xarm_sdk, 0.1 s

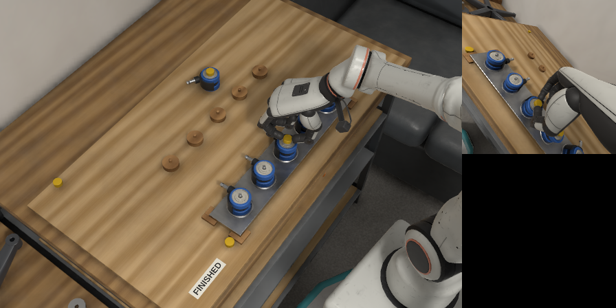R 487 -41 75, 0 0 -100, 88 47 0, 6, tips 24 46 155, 25 85 157, 9 62 100, -14 58 89, -30 57 81. Base. Camera 5 650 1190, 40 -41 -82, -72 -69 -1
arm.set_servo_cartesian([486.6, -41.0, 75.3, 179.9, 0.2, 118.1])
arm.set_gripper_position(40)
arm.move_thumb(24.2, 45.8, 154.8)
arm.move_index(25.2, 85.3, 156.6)
arm.move_middle(8.7, 61.6, 99.9)
arm.move_ring(-14.2, 58.1, 89.1)
arm.move_little(-30.0, 56.8, 80.7)
base.move(0.0, 0.0, 0.0)

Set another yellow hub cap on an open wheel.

arm.set_servo_cartesian([486.9, -40.8, 71.4, 179.8, 0.2, 118.1])
arm.set_gripper_position(27)
arm.move_thumb(24.3, 47.7, 153.9)
arm.move_index(25.3, 84.2, 156.0)
arm.move_middle(8.6, 61.7, 99.9)
arm.move_ring(-14.7, 57.5, 89.5)
arm.move_little(-29.4, 56.8, 80.5)
